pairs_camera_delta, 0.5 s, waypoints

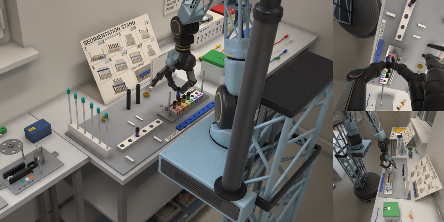R 50 -97 1773, -7 80 60, -89 -32 33, 10, tips 0 -19 175, 30 103 173, 0 14 177, -30 102 173. Camera 1952, 6 -79 -60

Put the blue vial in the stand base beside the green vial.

position x=+63 y=-38 z=+101 rotation rx=+0.4 ry=-2.6 rz=-2.1 grip=-10 thumb thumb_x=+0 thumb_y=+10 thumb_z=-4 index index_x=+0 index_y=-3 index_z=+1 middle middle_x=+0 middle_y=-15 middle_z=-7 ring ring_x=+0 ring_y=-3 ring_z=+1
